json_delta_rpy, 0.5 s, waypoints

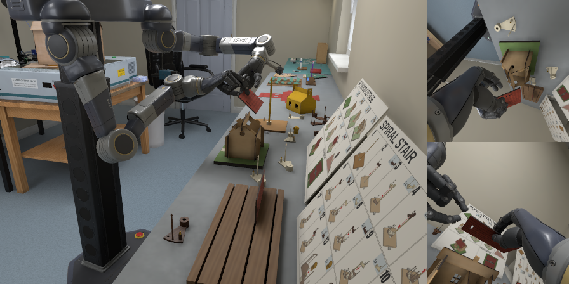R 468 115 220, 84 13 -52, 52 10 85, 0, tips 16 42 124, 24 54 125, 9 54 125, -9 40 59, -20 38 54. L 459 223 214, 40 -89 -21, 66 12 74, 21, tips 15 -29 125, 23 -65 125, 6 -65 125, -10 -40 66, -21 -39 60. Base. Camera 817 -878 438, -40 85 -35, 91 42 0

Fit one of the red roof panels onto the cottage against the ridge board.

{"right": {"position": {"x": 0.4, "y": 0.1, "z": 0.1}, "rotation": {"roll": -0.1, "pitch": 0.2, "yaw": 0.1}, "thumb": {"thumb_x": 4.4, "thumb_y": 34.4, "thumb_z": -18.5}, "index": {"index_x": -3.6, "index_y": -15.2, "index_z": -7.2}, "middle": {"middle_x": -4.5, "middle_y": -16.3, "middle_z": -9.1}, "ring": {"ring_x": -0.1, "ring_y": 0.2, "ring_z": -0.4}, "little": {"little_x": 0.5, "little_y": -0.1, "little_z": 0.2}}, "left": {"position": {"x": 11.2, "y": -27.7, "z": -7.7}, "rotation": {"roll": -0.6, "pitch": -0.9, "yaw": -1.0}, "thumb": {"thumb_x": 0.1, "thumb_y": 0.2, "thumb_z": 0.0}, "index": {"index_x": 0.0, "index_y": -0.1, "index_z": 0.0}, "middle": {"middle_x": 0.0, "middle_y": 0.3, "middle_z": -0.1}, "ring": {"ring_x": 0.0, "ring_y": -0.1, "ring_z": 0.1}, "little": {"little_x": 0.3, "little_y": 0.0, "little_z": 0.1}}}
